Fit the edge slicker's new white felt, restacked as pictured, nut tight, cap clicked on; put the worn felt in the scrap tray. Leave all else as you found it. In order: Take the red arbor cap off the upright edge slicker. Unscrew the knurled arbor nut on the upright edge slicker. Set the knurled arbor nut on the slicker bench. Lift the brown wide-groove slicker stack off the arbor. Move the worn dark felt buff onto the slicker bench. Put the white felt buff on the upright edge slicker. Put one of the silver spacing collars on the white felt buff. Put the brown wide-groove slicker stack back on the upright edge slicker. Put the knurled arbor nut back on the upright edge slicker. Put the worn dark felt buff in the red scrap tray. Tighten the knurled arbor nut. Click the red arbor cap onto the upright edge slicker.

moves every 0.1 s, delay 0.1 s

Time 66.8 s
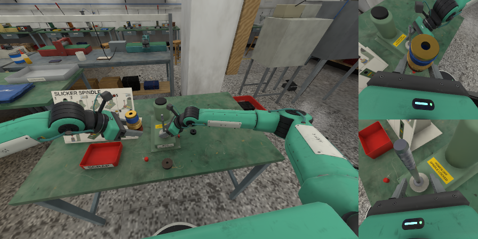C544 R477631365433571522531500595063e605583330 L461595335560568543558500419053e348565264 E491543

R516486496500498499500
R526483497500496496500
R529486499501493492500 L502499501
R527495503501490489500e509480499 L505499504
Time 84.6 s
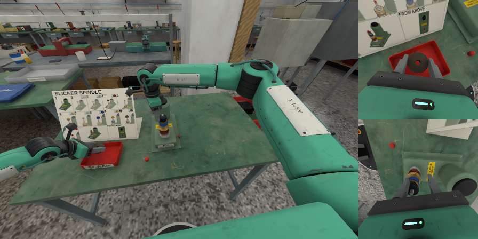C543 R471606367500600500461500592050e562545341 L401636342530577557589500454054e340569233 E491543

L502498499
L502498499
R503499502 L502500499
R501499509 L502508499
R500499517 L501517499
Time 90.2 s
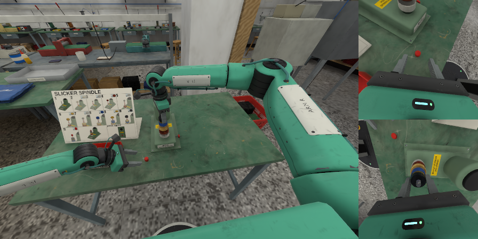C544 R480608364500600500461500592039e570544341 L453640328561571536551500414047e346579255 E491543

R501499499500511500490 L503502500
R501499499500532500490 L507507503
R501499499500547500500 L513513507
R501499499500552500500e498494499 L519521511
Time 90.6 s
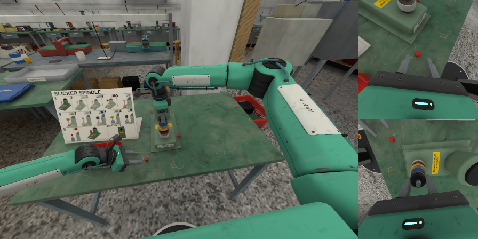C544 R480608364500600500482500598039e570543341 L454641329561571536551500414043e347580257 E491543

R501499499500552500500 L520521511
R501499499501551500500 L515515508
R501499499501552500500e498491498 L509508504
R501499499501552500500 L504503500
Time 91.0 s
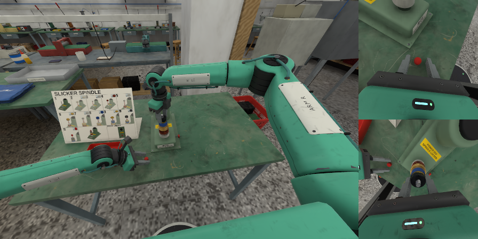C544 R479608364500600500555500583039e569541340 L461650333561571536551500414043e352587264 E491543

R501499499501552500500 L501500499
R501499499501551500500
R501499499501552500500
R501499499500552500500
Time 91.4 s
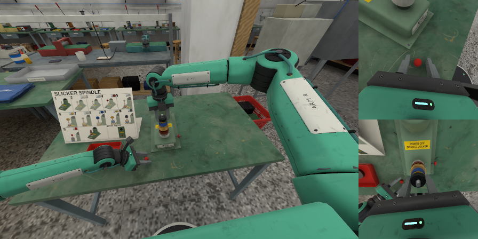C544 R480608364500600500598500520038e569537340 L462651334561571536551500414043e352588265 E491543

R501499499500551500500e495491498
R501498499500552500500
R501498499500552500500
R501498499500552500500
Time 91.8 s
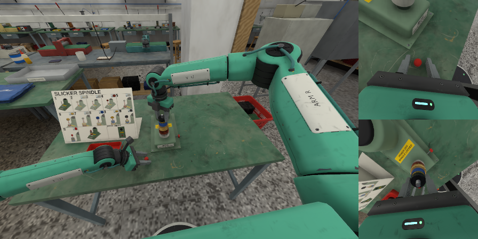C544 R480608364500600500584500445038e568533339 L462651334561571536551500414043e352588265 E491543

R501498499500552500500e494489497
R502498499500552500500
R502498499500540500500
R502498498500519500500
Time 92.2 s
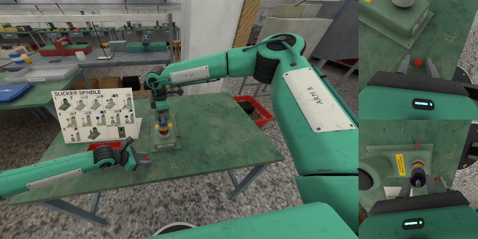C544 R480608364500600500521500402038e566528337 L462651334561571536551500414043e352588265 E491543

hold
hold
hold
R501498498500503500521 L501499499500500500460
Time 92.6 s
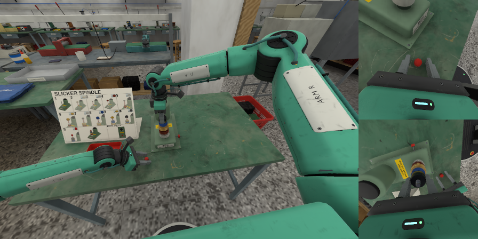C544 R480608364500600500506500400039e566527337 L462651334561571536551500414043e353588265 E491543

L501499499500500500460
R501499499 L501499499500500501461
hold
L501499500500500500500
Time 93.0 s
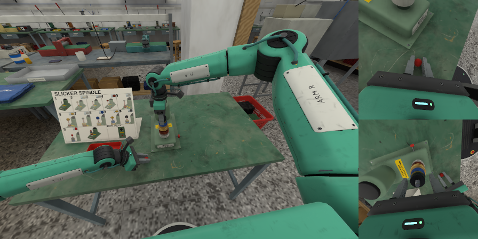C544 R480608364500600500504500400060e566527337 L462651334560571536551500414020e352588265 E491543

L501499499
R502495499 L501495499
R502488499 L501488499
R502478499 L503477501
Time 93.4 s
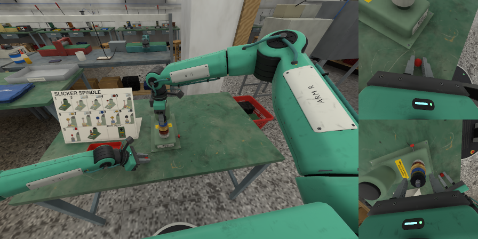C544 R480608364500600500504500400060e566527337 L462650334561571536551500414020e352588265 E491543

R503469498500499500500 L506464505500499500500
R510469497500498500500 L509456511e502483514
R520476495500496500500 L512454516500499500500e505481520
R532486493500493500500 L513454519500498500500e508482522
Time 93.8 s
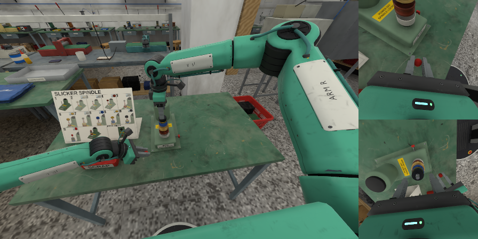C544 R481596364500600500505500400060e569521335 L463637336560571537552500415020e352583268 E491543

R543493490500490500500 L514454520500498500500e509484522
R549497488500488500500 L514453521501498500500e511483523
R550497487499488500500 L515454520501498500500e512484523
R549497487499488500500 L514455521500497499500e513482523
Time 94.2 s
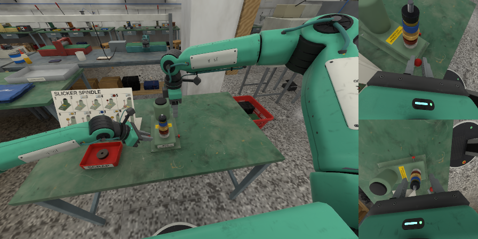C544 R497593360500600501519501402060e585519331 L468617345559571539555500416020e356575277 E491543

R548498488500489499500 L514456522500497499500
R540498490500491499500 L513463520
R527498493500493500500 L512473518500499500500
R515499495500496500500 L509485515
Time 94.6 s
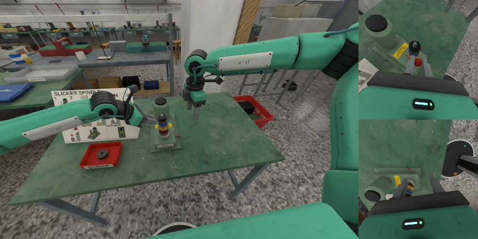C544 R517592355500600500534500406060e604521324 L474599355558571541557500418020e361567286 E491543

L507495513501499500500
L505500509501499500500
hold
R500499499
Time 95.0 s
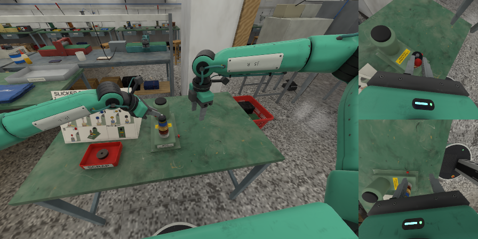C544 R521592354500600500538500407060e608521322 L477596361557571541558500419020e365566291 E491543

hold
hold
L500499499
hold
R499499499 L499499499
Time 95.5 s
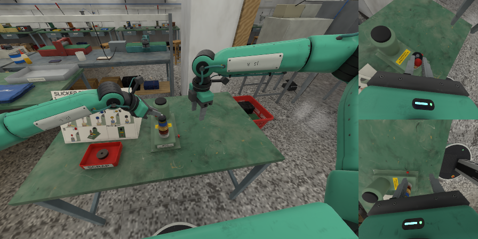C544 R521592355500600500538500407060e608521323 L477596361557571542558500419020e365566291 E491543

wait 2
L500499499
hold
L501499500
L506499503
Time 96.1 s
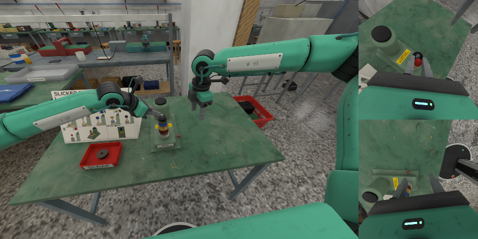C544 R521592355500600500538500407060e608521323 L477596361557571542559500419020e365566291 E491543

L510500506
L513501508
L513501508
R500499499 L507504505
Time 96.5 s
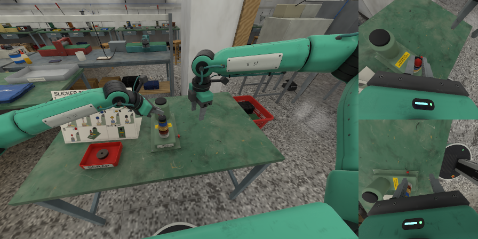C544 R521592355500600500538500407060e608521323 L482596364557571541558500419020e369566295 E491543

L502508500
L500510499e500502500
L500511499e500502500
L499511499e501506500
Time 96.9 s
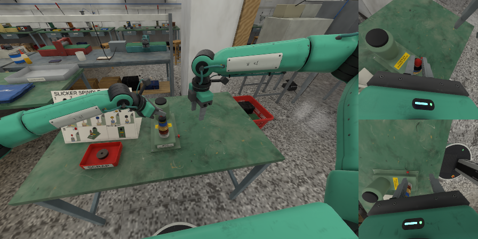C544 R521591355500600500538500407060e608521323 L483600365557570542558500419020e370567296 E491543

L500511499
L499507499
hold
hold
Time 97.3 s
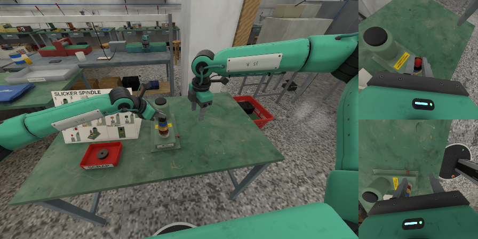C543 R520592355500600500538500407060e607522323 L483602365558570542558500419020e370569296 E491543

L499502499
L499498499
L499497499
hold
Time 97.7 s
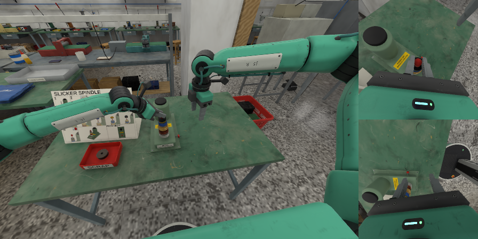C544 R520592355500600500538500407060e607521323 L483602365558571541558500419020e370569296 E491543

hold
L499496498500499500540
hold
L499497498500500500500
L500499499
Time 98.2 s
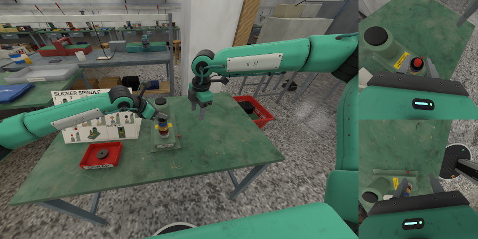C544 R520592355500600500538500407060e608521323 L483602365557571542559500419052e370568296 E491543

hold
hold
L498497497
L494492494
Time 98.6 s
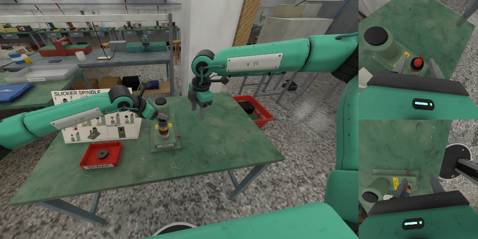C544 R521592355500600500538500407060e608521323 L483602365557571542559500419060e370568296 E491543

L487483490
L480473484
L475468480
L474466479
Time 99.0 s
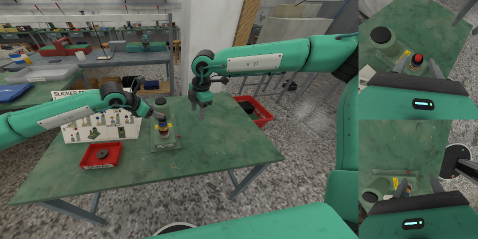C544 R520592355500600500538500407060e608521323 L477595361557571542559500419060e365565291 E491543

L478472482
L484480487
L492488493e494493493
L498495497
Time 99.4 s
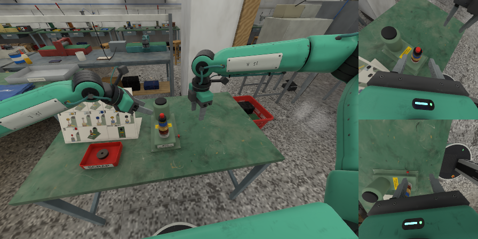C544 R521592355500600500538500407060e608521323 L468583354557570542559500419060e358561283 E491543

hold
hold
hold
hold
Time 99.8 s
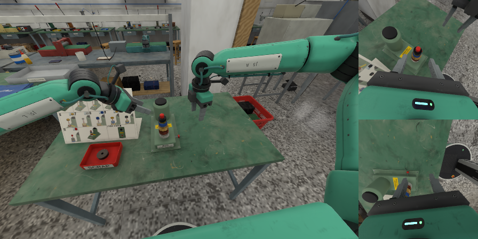C544 R520592355500600500538500407060e608522323 L467583354557571542559500419060e358560282 E491543

hold
hold
hold
hold
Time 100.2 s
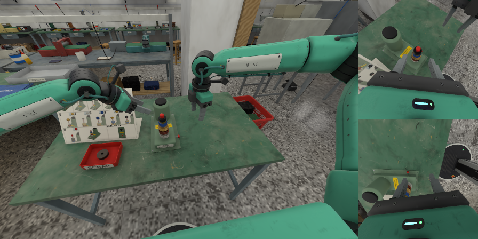C544 R521592355500600500538500407060e608522323 L467583354557571542559500419060e358560282 E491543

hold
hold
hold
hold
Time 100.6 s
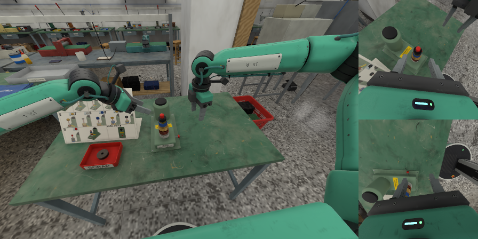C544 R521592355500600500538500407060e608522323 L467583354557571542559500419060e358560282 E491543

done
